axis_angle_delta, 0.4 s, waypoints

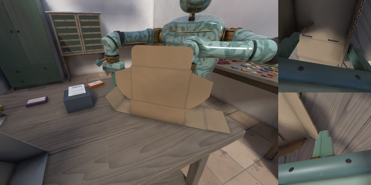R 625 -227 82, 0 -2 -100, 11 -99 2, 0. L 561 118 73, 17 2 -98, -97 -15 -17, 104. Base. Camera 1064 240 365, -72 -50 -48, -57 82 -1

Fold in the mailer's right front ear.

right position: -0.1 2.4 -0.1; rotation: 0.88 0.44 -0.18 0.3
left position: -0.2 0.0 -1.1; rotation: -0.11 0.98 -0.17 2.9; gripper: 10.3
base: 0.0 0.0 0.0
